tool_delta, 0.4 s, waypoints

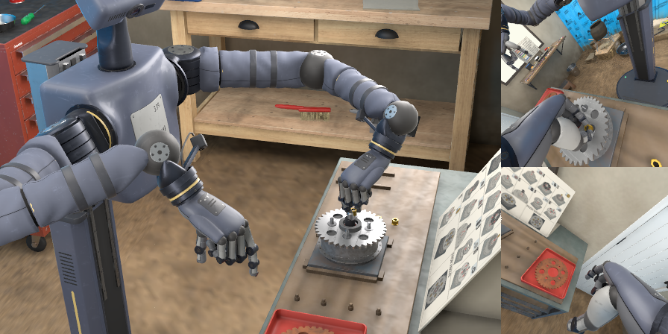R -66 724 1003, 0 100 0, 91 0 -42, 56, tips 15 -1 125, 15 95 126, 6 44 74, -10 40 65, -22 39 59. L 195 856 1370, -1 100 -1, 84 1 53, 1, tips 16 -36 125, 17 -58 126, 7 -45 63, -10 -43 56, -22 -42 50. Base. Camera 1826, -2 48 88, 100 4 0

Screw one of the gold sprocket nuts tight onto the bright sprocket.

R500500500500500500501i500500500m500500499r500500500l501500500 L500500500499499512499t502485495i502515495m500501501r500500500l500500500 B500500500
